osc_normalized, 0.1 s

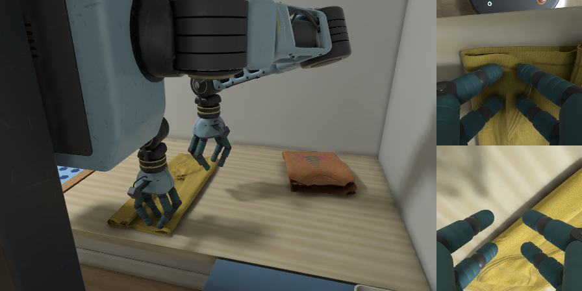R 432 -115 92, 1 0 -100, -72 69 0, 25, tips 18 -22 131, 19 20 130, -19 20 130, -19 -20 130. L 248 -40 20, 0 0 -100, 9 100 0, 13, tips 19 15 131, 19 -14 131, -19 -14 131, -19 14 131. Base. Camera -325 -361 465, 89 26 -38, 27 -96 -2

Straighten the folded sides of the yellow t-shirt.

[-0.033, -0.037, 0.003, -0.001, 0.004, 0.039, 0.76, 0.000, 0.029, -0.019, 0.000, -0.062, -0.026, 0.000, -0.069, -0.026, 0.000, 0.062, -0.026, 0.000, -0.002, 0.000, 0.000, 0.000, 0.000, 0.76, 0.000, 0.000, 0.000, 0.000, 0.000, 0.000, 0.000, 0.000, 0.000, 0.000, -0.002, -0.007, 0.000, 0.000, 0.000]
